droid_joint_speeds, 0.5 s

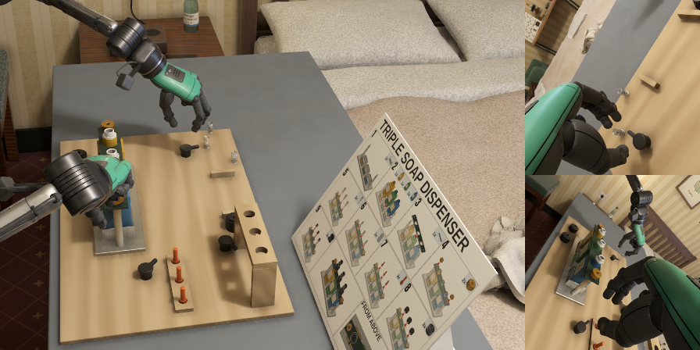R joints 124 81 -97 107 138 -67 -59, 472 -234 200, 13 26 -96, 16 95 28, 24, tips 15 28 125, 23 66 125, 7 67 125, -10 40 66, -22 39 60. L joints 128 41 -120 92 77 -50 35, 653 183 96, 7 19 -98, -95 32 -1, 30, tips 15 -24 124, 24 -70 126, 6 -68 125, -10 -40 66, -21 -39 60. Torso joints 171. Base. Camera 483 -1174 902, 20 80 -56, 98 -22 4

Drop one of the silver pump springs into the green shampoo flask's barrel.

[0.00, 0.00, 0.00, 0.00, 0.00, 0.00, 0.00, 0.76, 0.000, 0.000, 0.000, 0.000, 0.000, 0.000, 0.000, 0.000, 0.000, 0.000, 0.000, 0.000, 0.000, 0.000, 0.000, -0.34, -0.05, 0.20, -0.62, 0.63, 0.20, -0.71, 0.73, 0.000, -0.003, -0.001, 0.000, 0.005, -0.002, 0.000, 0.003, 0.001, 0.000, 0.000, 0.000, -0.001, -0.002, -0.001, 0.002, 0.000, 0.000, 0.000]
